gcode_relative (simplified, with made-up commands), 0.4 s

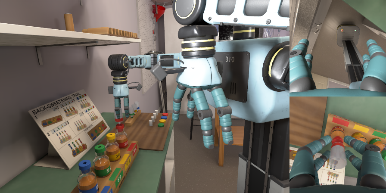R 421 -265 217, 1 0 -100, 20 98 0, 24, tips 19 -20 131, 19 20 131, -19 22 132, -19 -22 132. L 331 201 331, 0 0 -100, 0 -100 0, 112, tips 19 66 131, 19 -66 131, -19 -66 131, -19 66 131. Base. Camera 517 514 485, -24 -94 -25, -96 26 -6

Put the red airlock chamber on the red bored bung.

T1 G91 G1 X0.0 Y0.4 Z-6.3 A0.0 B0.0 C0.0 S24.5
T1 M100 (middle) 0.0 -1.5 -1.5
T1 M100 (ring) 0.0 1.1 -2.0
T2 G91 G1 X-0.3 Y-0.1 Z0.1
